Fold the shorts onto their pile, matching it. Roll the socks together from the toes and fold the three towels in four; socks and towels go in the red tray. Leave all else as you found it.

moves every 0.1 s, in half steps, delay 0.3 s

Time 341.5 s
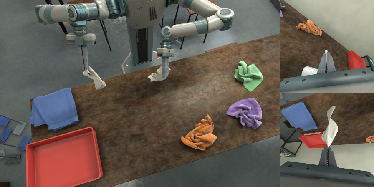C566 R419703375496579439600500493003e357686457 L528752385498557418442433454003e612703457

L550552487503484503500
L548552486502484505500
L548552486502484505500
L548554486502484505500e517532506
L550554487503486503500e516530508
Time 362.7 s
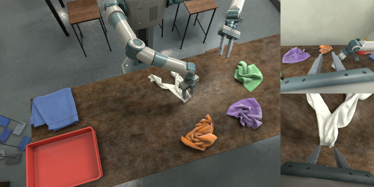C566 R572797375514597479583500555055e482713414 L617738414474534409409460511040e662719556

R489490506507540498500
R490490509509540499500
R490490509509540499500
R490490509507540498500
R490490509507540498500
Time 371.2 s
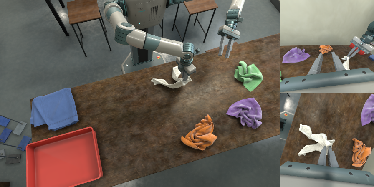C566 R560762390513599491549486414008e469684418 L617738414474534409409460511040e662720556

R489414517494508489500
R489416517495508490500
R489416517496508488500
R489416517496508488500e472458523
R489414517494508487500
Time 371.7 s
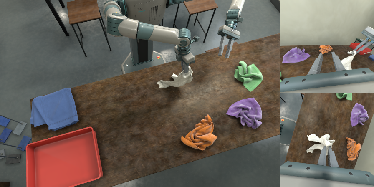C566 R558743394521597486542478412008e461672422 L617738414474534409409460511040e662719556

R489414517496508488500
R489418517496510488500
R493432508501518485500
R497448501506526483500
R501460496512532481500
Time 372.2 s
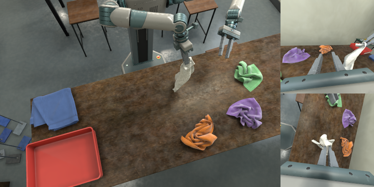C566 R556724398529594481534472410008e453662427 L617737414474534409409460511040e662719556

R504462495514534480500
R504462495514534480500
R502460494514534480500
R502460494514534480500
R502464494512532481500
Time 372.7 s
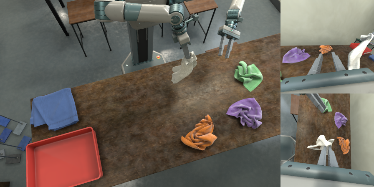C566 R557712398536591480512474404008e449658430 L617738414474534409409460511040e662719556

R501476496508522486500
R498488499
hold
hold
hold
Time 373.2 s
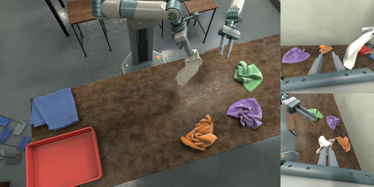C566 R558705396544587479485483402008e446656432 L617737414474534409409460511040e662719556

hold
R498484499505512493500e503492508
R501472496509524487500
R502462494514532482500
R502460494514534480500
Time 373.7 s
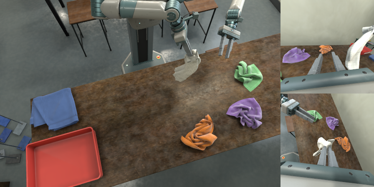C566 R558704396545587478484484403008e445656432 L617738414474534409409460511040e662719556

R500460494514534480500
R502460494514534480500
R502462494514534480500
R503462493512536479500
R501460492512536479500
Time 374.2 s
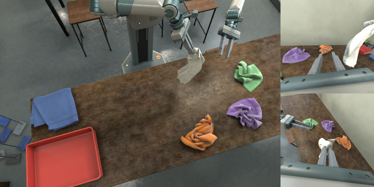C566 R559697395550583476462496408008e443653435 L617737414474534409409460511040e662719556

R500460494514534480500
R502462494517530479500
R505466493521528480500
R505470493522526481500
R505470493525526480500
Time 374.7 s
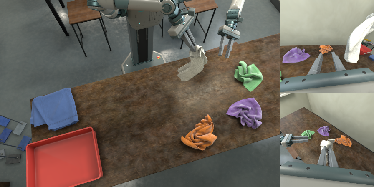C566 R560689393556578470439514422008e442649439 L617738414474534409409460511040e662719556

R505468493523526479500
R505466493523526479500
R504466495523526479500
R505466493523526479500
R505468493525526480500e509494505
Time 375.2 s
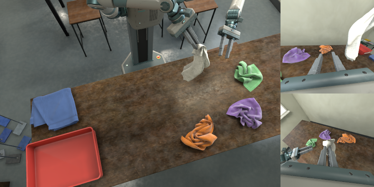C566 R562682391561574471428536441007e442648440 L617738414474534409409460511040e662719556

R505468493525524480500
R505466493523524479500
R505468493523526479500
R505468493523526479500
R505468493525526480500
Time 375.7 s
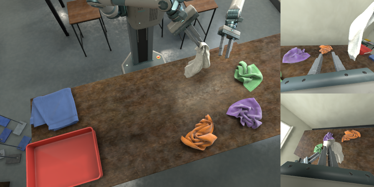C566 R564675389567569472426557465007e442646442 L617737414474534409409460511040e662719556

R505468493524526482500
R505466493523526479500
R505466493523526479500
R503466493523526479500
R504468491523524479500
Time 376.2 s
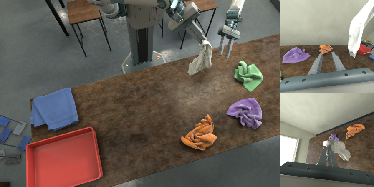C566 R566668387571564471432572492007e443645443 L617738414474534409409460511040e662719556

R504470491522524481500
R502478494516516487500
hold
hold
hold
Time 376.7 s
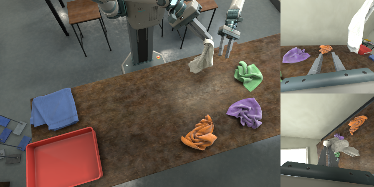C566 R568661384575558468445581518007e444643446 L617738414474534409409460511040e662719556

hold
hold
hold
hold
hold
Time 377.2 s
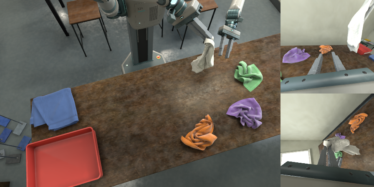C566 R568660384575557467448582523007e444643446 L617738414474534409409460511040e662719556

hold
hold
hold
hold
hold
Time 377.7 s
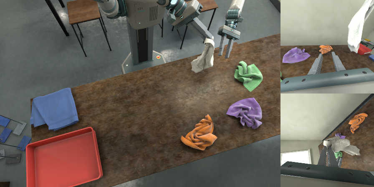C566 R568660384575557467448582523007e444643446 L617738414474534409409460511040e662719556

hold
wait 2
R495498502500510500500
R494496500500520500500
R496496500500526500500
R496496500500528500500
